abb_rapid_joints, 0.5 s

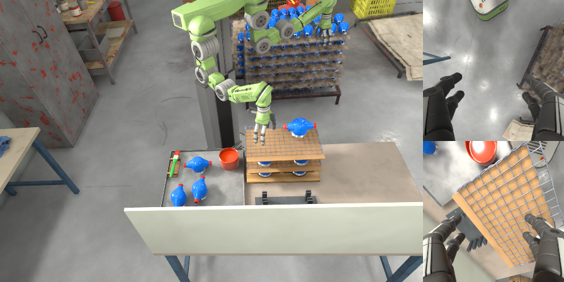R joints 5 -8 74 57 109 159 0, 527 -238 310, 11 -4 -99, -26 96 -6, 112, tips 19 -64 146, 18 64 147, -18 64 147, -18 -63 147. L joints 68 8 85 21 64 -152 -35, 263 645 343, 1 -1 -100, -87 50 -1, 111, tips 18 64 147, 18 -64 146, -18 -64 147, -18 64 147. Torso joints 779. Base. Camera 1197 -1039 1396, -56 39 -73, 67 73 -12
T_ROB_R: MoveAbsJ [4.5,-8.1,74.2,57.1,108.5,159.0,-0.2], vmax, fine, tool0;
T_ROB_R: g_MoveTo 111.9;
T_ROB_R: Set_thumb [19.0,-64.3,146.4];
T_ROB_R: Set_index [18.4,63.6,146.8];
T_ROB_R: Set_middle [-18.4,63.7,146.7];
T_ROB_R: Set_ring [-18.4,-63.4,147.0];
T_ROB_L: MoveAbsJ [68.2,7.8,85.2,21.3,64.2,-152.1,-34.5], vmax, fine, tool0;
T_ROB_L: g_MoveTo 111.4;
T_ROB_L: Set_thumb [18.1,63.6,146.6];
T_ROB_L: Set_index [18.4,-63.8,146.4];
T_ROB_L: Set_middle [-18.4,-63.7,146.8];
T_ROB_L: Set_ring [-18.4,63.8,146.7];
Set_torso [778.9];
Set_base [0.0,0.0,0.0];

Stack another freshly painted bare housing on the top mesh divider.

T_ROB_R: MoveAbsJ [19.7,-12.7,68.0,68.5,111.7,154.1,3.6], vmax, fine, tool0;
T_ROB_R: g_MoveTo 112.3;
T_ROB_R: Set_thumb [19.0,-64.4,146.4];
T_ROB_R: Set_index [18.4,63.9,146.8];
T_ROB_R: Set_middle [-18.4,64.1,146.6];
T_ROB_R: Set_ring [-18.4,-64.4,146.8];
T_ROB_L: MoveAbsJ [68.2,7.8,85.1,21.4,64.1,-152.0,-34.5], vmax, fine, tool0;
T_ROB_L: g_MoveTo 111.7;
T_ROB_L: Set_thumb [18.0,63.8,146.5];
T_ROB_L: Set_index [18.4,-64.2,146.4];
T_ROB_L: Set_middle [-18.4,-64.0,146.7];
T_ROB_L: Set_ring [-18.4,64.1,146.6];
Set_base [-0.1,0.0,0.0];
